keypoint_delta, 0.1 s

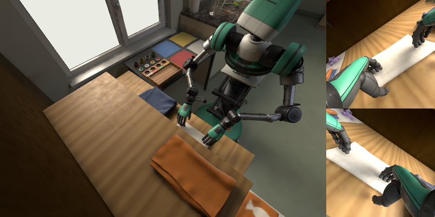R 115 920 535, 7 98 -18, -60 -10 -79, 57, tips 15 11 124, 21 83 125, 4 83 125, -13 84 121, -27 85 110. L 241 917 410, -19 98 6, 75 11 65, 57, tips 15 -11 125, 21 -82 126, 4 -83 125, -13 -83 122, -28 -85 109. Base. Camera 949, -5 81 58, 100 6 0

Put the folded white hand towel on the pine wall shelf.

R500503500497500496502501503t500500500i500500500m500500500r500500500l500500500 L500503500503501503496500497t500500500i500501500m500500500r500500500l500500500 B500500500
